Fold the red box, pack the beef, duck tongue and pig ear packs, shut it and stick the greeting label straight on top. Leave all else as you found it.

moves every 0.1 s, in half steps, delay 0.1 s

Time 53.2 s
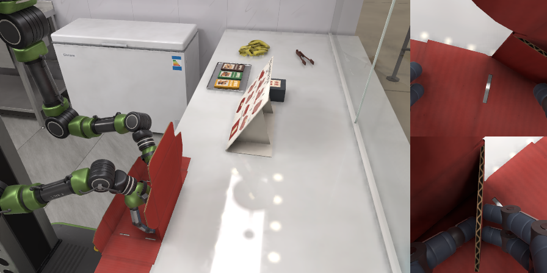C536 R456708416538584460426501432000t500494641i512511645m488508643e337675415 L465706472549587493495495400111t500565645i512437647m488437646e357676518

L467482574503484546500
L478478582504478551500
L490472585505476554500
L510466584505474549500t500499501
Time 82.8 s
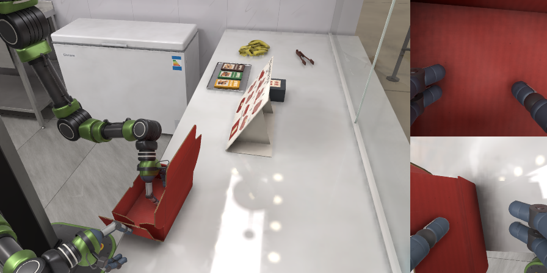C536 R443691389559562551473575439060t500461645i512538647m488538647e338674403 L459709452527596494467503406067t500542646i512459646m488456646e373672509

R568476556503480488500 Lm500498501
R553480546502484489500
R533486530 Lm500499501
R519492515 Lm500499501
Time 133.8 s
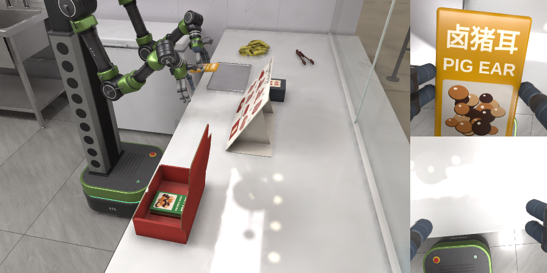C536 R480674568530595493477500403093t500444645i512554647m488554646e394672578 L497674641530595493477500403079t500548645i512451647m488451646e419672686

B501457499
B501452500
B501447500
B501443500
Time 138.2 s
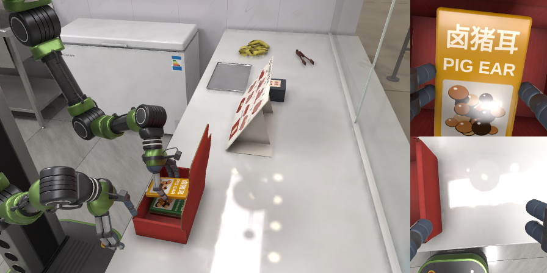C536 R444674389539592491478500402093t500444645i512554647m488554646e354673407 L468691439524597495478500403079t500548645i512451647m488451646e391667504

L506558499
L502542501t500487499i500511499m500510500
L499524502t500496500i500504500m500504500
Lt500501500i500499500m500499500
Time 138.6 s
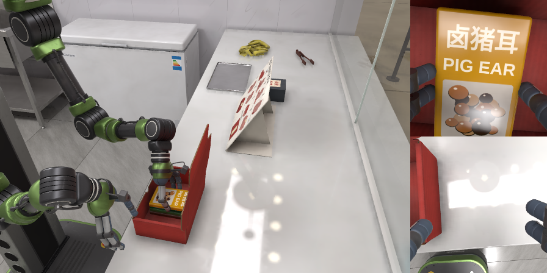C536 R444674389539591491478500402093t500444645i512554647m488554646e354673407 L469701439519598496477500403080t500548645i512451646m488451646e392667504

Lt500502500i500498500m500498500
Lt500503500i500497500m500497500
Lt500504500i500496500m500496500
Lt500506500i500495500m500495500
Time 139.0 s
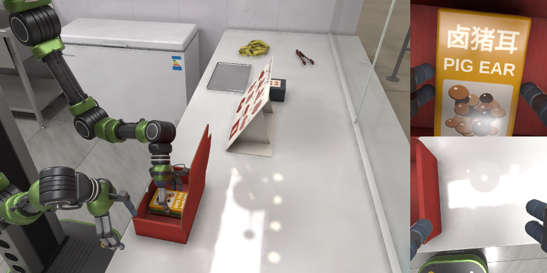C536 R444674389539591491478500402093t500444645i512554647m488554646e354673407 L469701439519598496477500403087t500552645i512448646m488448646e391667504

Lt500504500i500497500m500497500
Li500499500m500499500
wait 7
R499498502501500498500t500509500i500492500m500491500 L496478502499500497500
R501496503501498496500t500513500i500488500m500487500 L493452503497500493500
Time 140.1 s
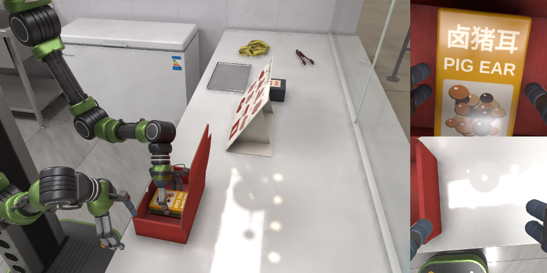C536 R444674389539591491478500402090t500446645i512553647m488553646e354673407 L469701439519598496477500403093t500556645i512445647m488445646e391667504

R505496503500496493500t500512500i500488500m500487500 L491416503496500488500
R509494504500494493500t500512500i500488500m500488500 L487392508494500484500t500495500i500504500m500505500
R514494505501492488500t500507500i500493500m500494500 L492384526488506482500t500487500i500512500m500512500
R518492505500488486500t500505500i500497500 L498388552478514483500t500487500i500512500m500512500
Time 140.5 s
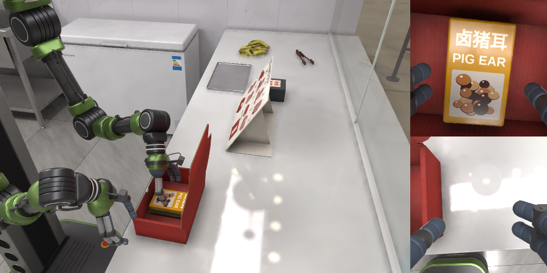C536 R445674389543590492481501402061t500461645i512539647m488538646e354673407 L468687440526596493477499403084t500551645i512449647m488450646e390667504

R523492506500486483500t500503500i500497500m500497500 L510404589464524485500t500487500i500512500m500512500
R525490505501484481500t500504500i500495500m500495500 L518420619452532489500t500489500i500512500m500512500
R527490506500484478500 L524432639443538491500t500497500i500502500m500502500
R527490506500484478500t500506499i500496499m500496499 L528436647441542491500t500492499i500506499m500506499
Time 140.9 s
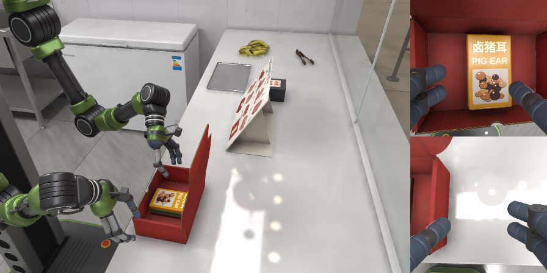C536 R450673390552585496489503401053t500465645i512535647m488535646e354673407 L470673455530590467462480410057t500537645i512463647m488463647e389669514

R527490506500484478500t500501500i500498500m500498500 L529438646440540493500t500499500i500501500m500501500
R528490505500484478500 L533440636442536497500t500494500i500505500m500505500
R527490504500484478500m500500501 L534446610448522508500t500500501m500503501
R528492502500484478500 L535454580454508525500t500496500m500503500
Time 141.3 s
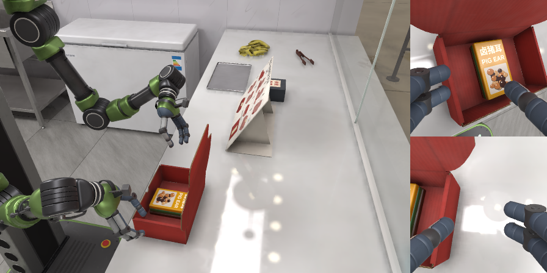C536 R454671391562579502498504400050t500466645i512533647m488533646e354672406 L475663475522574436445455429050t500533645i512466646m488466646e394668525

R527492504500482478500 L537462545465492544500t500501500m500501500
R527490504500482478500 L538468519472482559500
R527490504500482478500 L539472503478476568500
R528490505500484478500 L538474494479474570500
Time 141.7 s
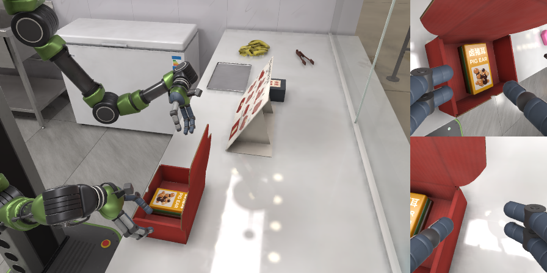C536 R459670391570571508508504400050t500466645i512533647m488533647e355672405 L481658481508565425465431437050t500534645i512467646m488467646e402665529

R528492505502484479500 L538476494481472571500
R528490505502484479500 L536476493481472571500
R527490504500484478500 L536476493481470571500
R528490502500484478500 L537476491481470571500
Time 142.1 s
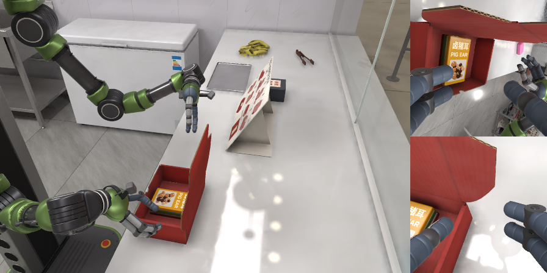C536 R464668392577563515517503402050t500466645i512533647m488533647e356671404 L487654479495557418505418443050t500534645i512467646m488467646e406662529

R527492504500484478500 L537476491481470571500
R525492502501484481500 L536476493481472571500
R519492503501486484500 L536476493481470571500
R516494501500490486500 L534478492479472570500
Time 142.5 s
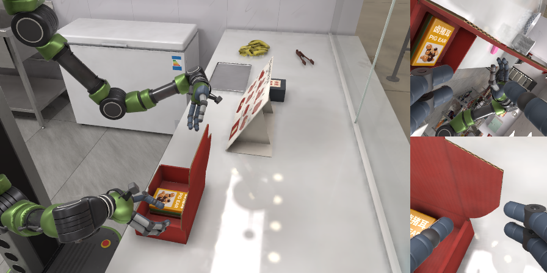C536 R469667393581554522526501403050t500466645i512533647m488533647e358671403 L493650478488545411545423455050t500534645i512467646m488467646e407661529

R511494502500492490500 L529480493483474561500
R506496502 L523484494486480549500
R503496502 L514488497491486530500
R502498501501498498500
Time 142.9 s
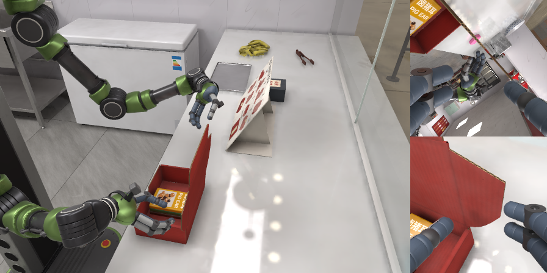C536 R470666393583551525529500404050t500466645i512533647m488533647e359670402 L497647477488533406571437468050t500534645i512467646m488467646e408661529

hold
hold
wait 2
L505498489
L512498475
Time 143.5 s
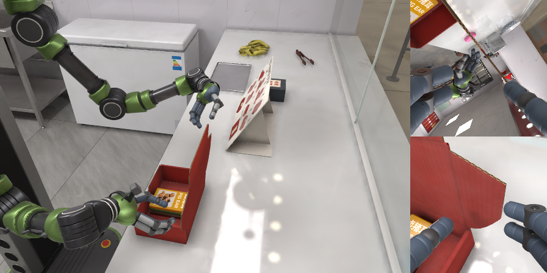C536 R471666393583550526530500404050t500466645i512533647m488533647e360670402 L497647477488532406573438470050t500534645i512467646m488467646e407661529

L516498455499502497500
L512500440
L501498431
L492498429499500497500
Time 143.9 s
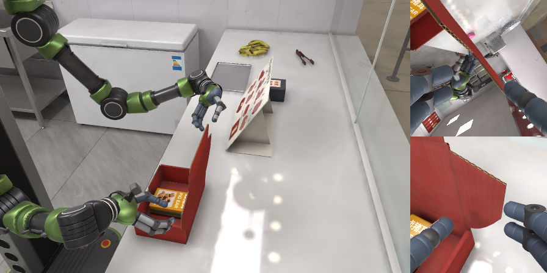C536 R471666393583550526530500404050t500466645i512533647m488533647e360670402 L500647470488532406572438469050t500534645i512467646m488467646e410660526

L486500442496500485500
L483504457492500468500
L484508477486498449500
L480512491483498436500
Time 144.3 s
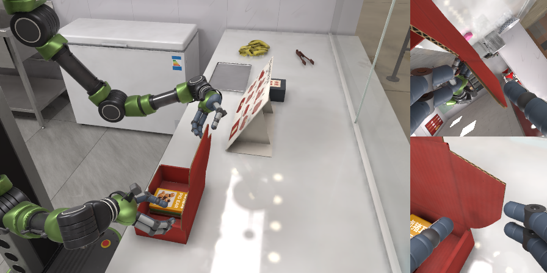C536 R471666393583550526530500404050t500466645i512533647m488533647e360670402 L498647461491531405565430471050t500534645i512467646m488467646e407661523

L472512503482498427500
L463510509482496423500
L456510511481496422500
L453514512481494422500
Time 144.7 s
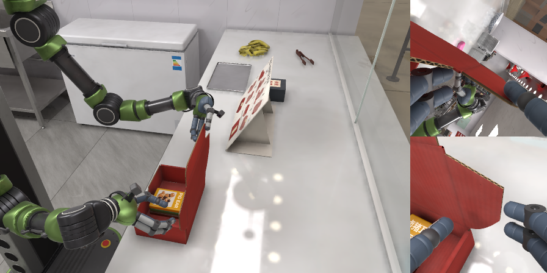C536 R471666393583550526530500404050t500466645i512533647m488533647e360670402 L494649461503524403534408478050t500535645i512467646m488467646e400665523

L456518511481494422500
L462524510479494421500
L467532509479494421500t500498500
L474542506479494421500i500498501
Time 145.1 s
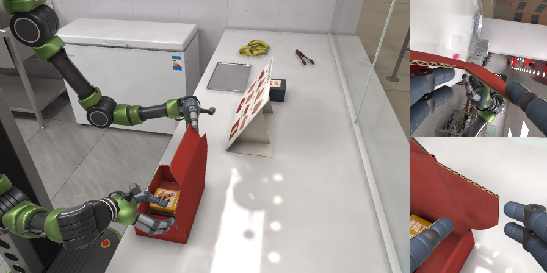C536 R470666393583550526530500404050t500466645i512533647m488533647e360670402 L488652462513511401494401488051t500536645i512469646m488467646e395668524

L482552505481492429500t500497500i500496501
L492562502482492444500t500496500
L501570498489492473500t500497500i500498501
L508572496497492498500t500493499i500504500m500503500
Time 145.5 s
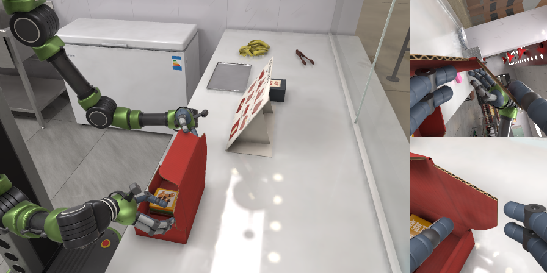C536 R471666393583550526530500404050t500466645i512533647m488533647e360670402 L485659463519494402459409497055t500539646i512468647m488467646e397667523

L508554496502494508500t500488498i500509499m500507499
L505530496503498509500t500482496i500512497m500511498
L504490498504502505500
L504460498505506503500t500498500i500491501m500494501
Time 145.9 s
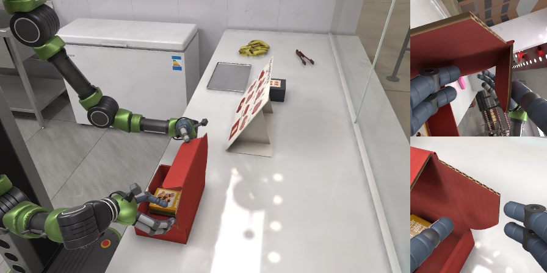C536 R471666393583550526530500404050t500466645i512533647m488533647e360670402 L487666462522494403461408497040t500534645i512477645m488475645e397667523

L508442498508508513500i500488502
L513438499511508529500t500504502
L516442498515508546500t500502501
L517446500517506557500
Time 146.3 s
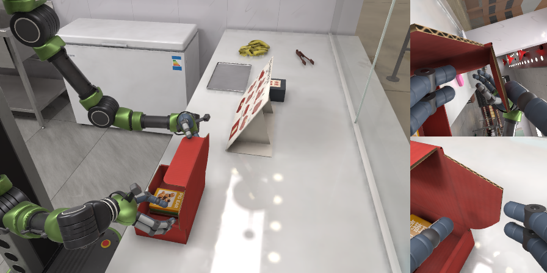C536 R471666393583550526530500404050t500466645i512533647m488533647e360670402 L489658462519500402469405494050t500535646i512468647m488468647e397667523

L516456516515506553500
L516466537511504544500t500499500
L512480564
L508490580505500511500
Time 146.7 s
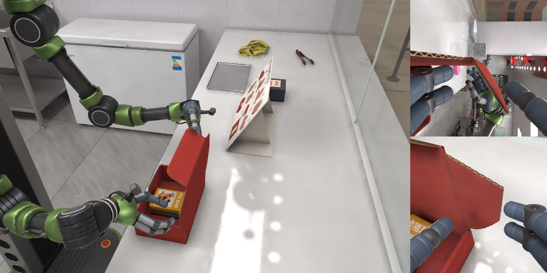C536 R471666393583550526530500404050t500466645i512533647m488533647e360670402 L491652465514512402496401487051t500535646i512467647m488467647e398667525

L504502575513498492500
L500508558522498474500
L498514535532498459500
L497516519539498449500
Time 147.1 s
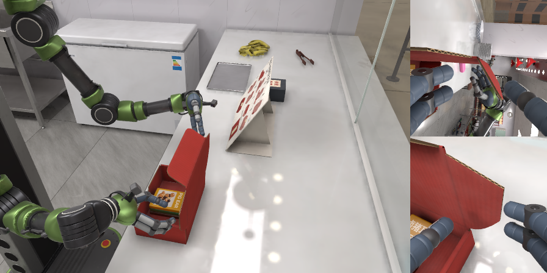C536 R471666393583550526530500404050t500466645i512533647m488533647e360670402 L492653476515519403492402480050t500534646i512467647m488467647e399666528

L496520509545498444500
L496520507546498442500
L494522505548498440500
L494522505546500442500
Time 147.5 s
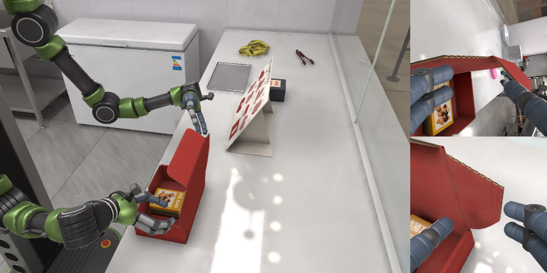C536 R471666393583550526530500404050t500466645i512533647m488533647e360670402 L492656478525535410465417458050t500534646i512467647m488467647e399666529

L492522504546500442500
L492522504546498442500
L492522504548498440500
L492524504548498440500
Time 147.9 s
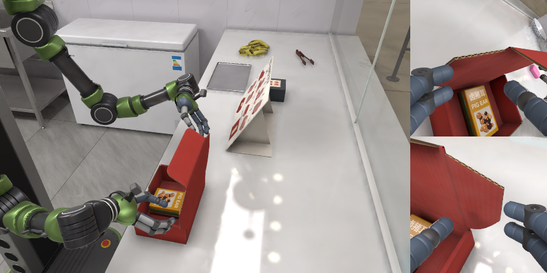C536 R471666393583550526530500404050t500466645i512533647m488533647e360670402 L492661479539547421443445439050t500534646i512467647m488467647e396667528

L492522504548498440500
L492524504545498444500
L495518504540498452500
L495516504530498463500
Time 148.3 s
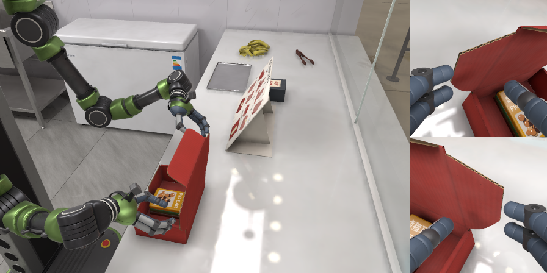C536 R471666393583550526530500404050t500466645i512533647m488533647e360670402 L491665480556551435432482429050t500534646i512467647m488467647e390670526

L496508502518500476500
L496504502511500488500
hold
hold
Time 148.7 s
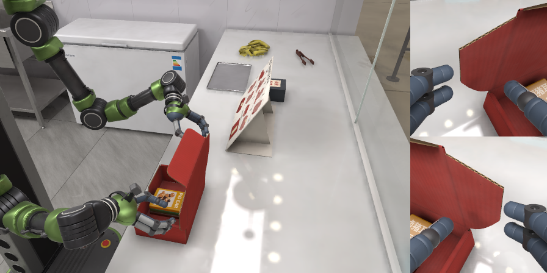C536 R471666393583550526530500404050t500466645i512533647m488533647e360670402 L491666480563550440431499427050t500534646i512467647m488467647e388671526

hold
hold
R508498498 L508498498
R521498495 L521498495
R538496490 L539498488
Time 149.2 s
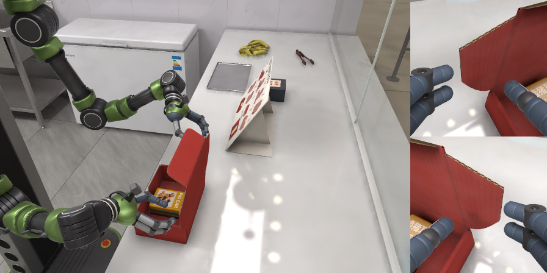C536 R471666393583550526530500404050t500466645i512533647m488533647e361670401 L492666480563550441431500427050t500534646i512467647m488467647e389670526

R551496489 L550496483
R552496499500502500500 L545496473500498500500
R543496515498504499500 L529496464500496500500
R525496531498512499500 L506498458500486500500
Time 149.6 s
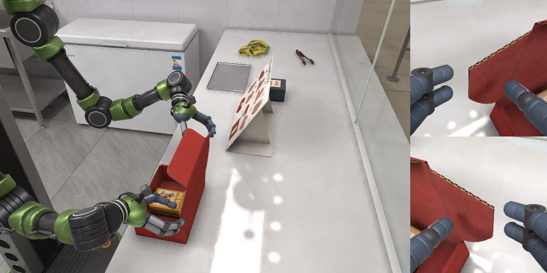C536 R479666392583550526529500404050t500466645i512533647m488533647e367667399 L499666477563550441432500427050t500534646i512467647m488467647e395668524

R508498542498524499500 L486498459500474500500
R494498542500544500500 L475498466500456500500
R485498536500560500500 L468496476500440500500
R482496534502570501500 L467496480500430500500
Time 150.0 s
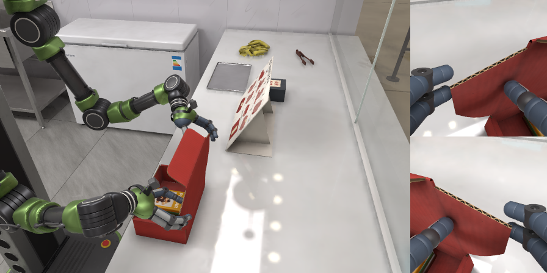C536 R481666397585551512515500401050t500466645i512533647m488533647e361670406 L498666471571551452444500417050t500534646i512467647m488467647e387671522

R480496533503574499500t500501500i500499500m500498500 L466496482497426501500m500502500
R483494536506576502500 L467496478495424504500
R484494542508574503500t500502500i500498500m500496499 L466494472493426507500t500495499i500504500m500501499
R487492544512564503500t500506499i500495499m500492498 L466492468490438508500i500505500m500501499
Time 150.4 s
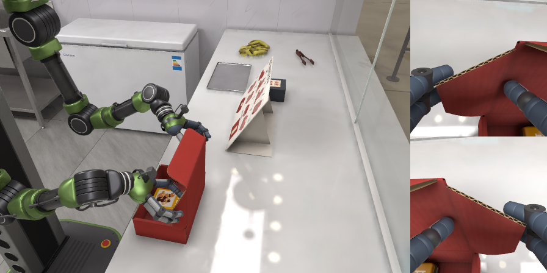C536 R478666401582553479475501403051t500467645i512532647m488538647e351674414 L494666469583553483480499402053t500534646i512467647m488462647e376674519

R485494543513548502500t500511498i500491499m500487498 L468492469490454508500t500495500i500505500m500501500
R484494535510520500500t500511497i500491498m500487498 L468494476492482504500t500499500i500501500m500501500
R479496527507496500500i500493499m500488499 L468498486493506503500t500497499i500503499m500505499
R477498520506478499500t500505499i500495499m500490499 L470500494496522502500t500493498i500506499m500509499
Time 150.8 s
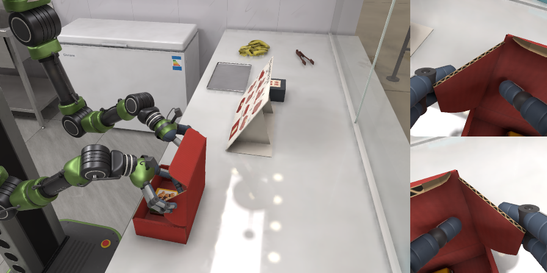C536 R476665407575555464454506412033t500478643i512524645m488531646e348674417 L489665465583555499503494400048t500529645i512470647m488458647e373674518

R475500515504470498500t500504499i500496499m500491498 L472500498497530501500t500489497i500509498m500512499
R478498514502468497500t500506499i500494499m500489498 L477498499497532498500
R480500511501470496500t500506499i500493499m500489498 L478500500498530496500t500491498i500510498m500512499
R483500510499470494500t500505499 L481502499499528494500t500493499i500510499m500510499
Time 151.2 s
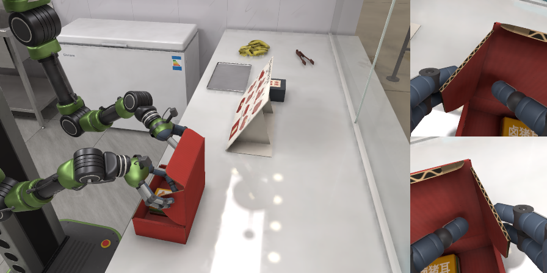C536 R473666410580555477467508406022t500483642i512520645m488524646e345675416 L486666464582555485487492401031t500519642i512475646m488467646e370675520

R484502509499472494500t500502501i500495500 L483502500499528494500t500496500i500508499m500507499
R487502505498476496500t500502500i500495499m500495499 L486500500499524494500t500497500i500507499m500505499
R491502503498480496500t500502500i500494499m500495499 L490500500499520497500i500507498
R493500500498486499500t500505499i500492498m500493499 L494500501499514497500t500494499i500510498m500506499
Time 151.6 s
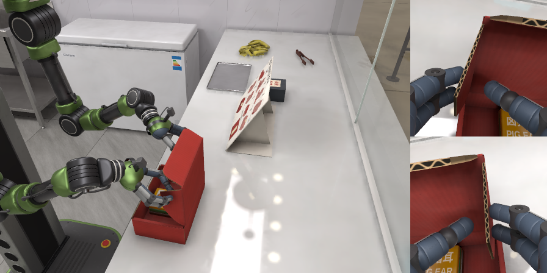C536 R471666411584553488482508402014t500487642i512518645m488518645e344675415 L483666464581553473473492404019t500514642i512479646m488474645e369675521

R496500499500488500500i500492498 L498500503500512500500i500510498m500506499
R497500498500490500500t500504500i500492498m500494499 L498500503500510500500t500495499i500510498
R498500496500492500500t500503500i500492498m500495499 L499500504500508500500t500496500i500510498m500505500
R498500496500492500500t500503500i500492498m500495499 L501500503500508500500t500497500i500509498m500504500
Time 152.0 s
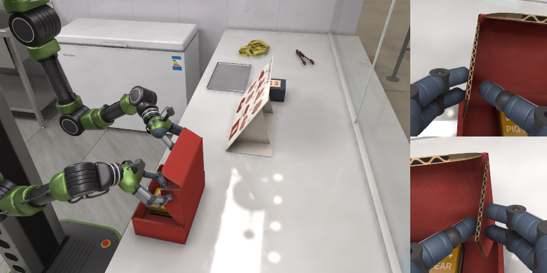C536 R471666411585552494488507401005t500492641i512514645m488513644e345675415 L483666464579552468467492406008t500508641i512484645m488480644e370675522

R497500498500492500500t500503499i500492498m500496499 L501500503500508500500t500497500i500509498m500504500
R497500498500492500500t500503499i500492498m500496499 L501500503500508500500t500497499i500509498m500504499
R498500496500492500500t500504499m500496499 L501500503500508500500t500497499
Ri500492498 L501500503t500496499i500509498m500503500
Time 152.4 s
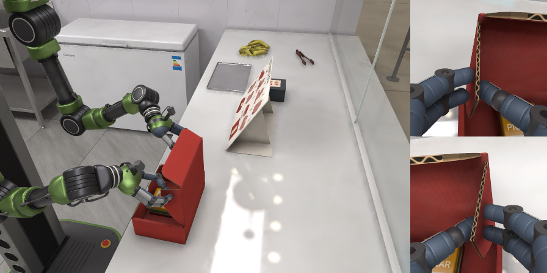C536 R470666410585552497492507401002t500493641i512512645m488511644e346675414 L483666465578552465463492407002t500505641i512488645m488485644e371675522

hold
Rt500504498i500491497m500496499 Lt500496499i500509497m500502500
Rt500505498m500495499 Lt500495499i500510497m500502500
Lm500503499
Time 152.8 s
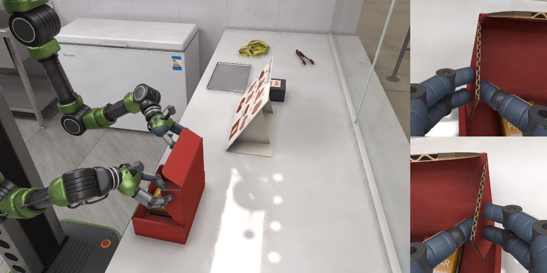C536 R470666410585552499495507400001t500493642i512512646m488510645e346675414 L483666465577552463461492408000t500504642i512488646m488487644e371675522

Lt500495498i500511496
R498502503i500490497 Lt500495498i500512496m500503499
R491504503500498500500 L491504499501504498500
R481508504499496497500 L481508499499510497500
R469516506499494494500 L469518503499514494500
R458526508498490492500 L459526506497516493500t500494497
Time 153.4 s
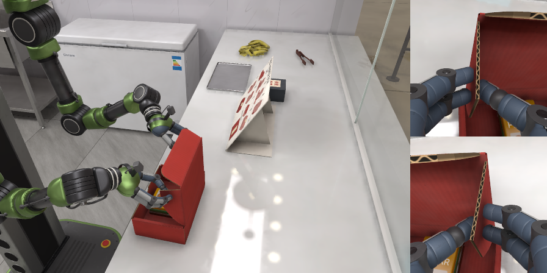C536 R469667410586551500496507400001t500493642i512512646m488510645e344675414 L482667465577551461459492409000t500504642i512488646m488487644e369675523

R452534511498486489500t500506498m500495498 L454536510497518491500m500502500
R449542511497484486500 L452544511495518487500
R451550512498484482500 L453552512494516484500m500501500
R454556510499486480500 L456560511492516480500
